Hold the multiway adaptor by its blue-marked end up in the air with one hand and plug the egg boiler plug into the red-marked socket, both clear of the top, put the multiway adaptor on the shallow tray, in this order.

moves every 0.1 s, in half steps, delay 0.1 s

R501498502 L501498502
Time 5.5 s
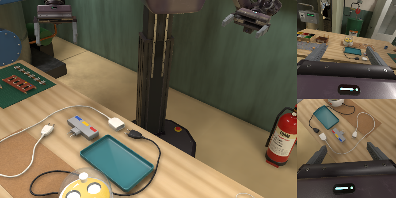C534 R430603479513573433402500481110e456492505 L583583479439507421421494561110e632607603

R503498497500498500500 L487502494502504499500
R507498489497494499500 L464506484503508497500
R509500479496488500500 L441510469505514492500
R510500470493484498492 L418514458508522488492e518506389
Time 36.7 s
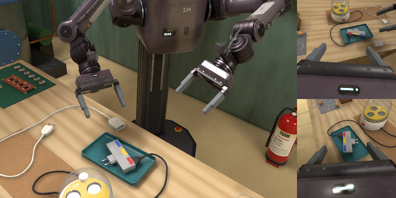C534 R477635429542555428414500449110e490540497 L539619423433560455444500583110e626569520

done
